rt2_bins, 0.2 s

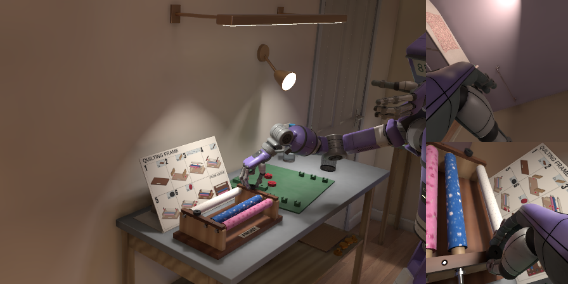R 608 -214 120, 0 0 -100, 99 15 0, 19, tips 14 31 124, 23 65 125, 6 65 124, -10 40 61. L 407 301 590, 96 -27 0, -26 -93 28, 96, tips 15 12 123, 21 -106 124, 4 -106 125, -13 -107 122. Base. Camera 917 1402 805, -9 -95 -30, -100 8 4

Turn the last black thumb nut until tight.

0 128 128 128 128 128 99 245 128 128 128 128 128 128 128 128 128 128 128 127 128 128 128 128 128 128 0 128 128 128 128 128 128 128 128 128 128 128 128 128 128 128
